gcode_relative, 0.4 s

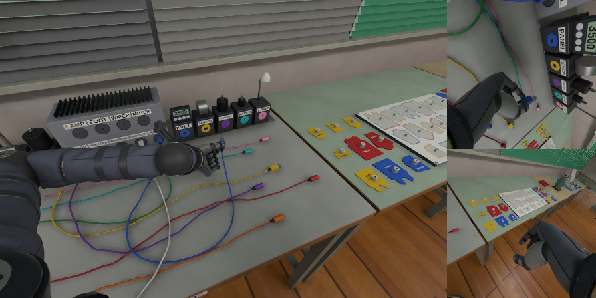R 430 -381 1090, 8 25 -97, 94 -34 -1, 13, tips 15 27 125, 15 67 126, 7 43 74, -10 40 66, -22 39 60. L 560 198 875, 89 -43 -13, -5 -39 92, 4, tips 15 -32 124, 16 -58 126, 7 -44 64, -10 -42 58, -22 -41 52. Base. Head 20 43. Camera 128 29 1296, 69 25 -68, 34 -94 0

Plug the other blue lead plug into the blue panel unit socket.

T1 G91 G1 X0.0 Y0.0 Z0.0 A0.0 B0.0 C0.0 S13.0
T2 G91 G1 X-1.3 Y72.0 Z-10.2 A-13.0 B2.1 C9.4 S0.0
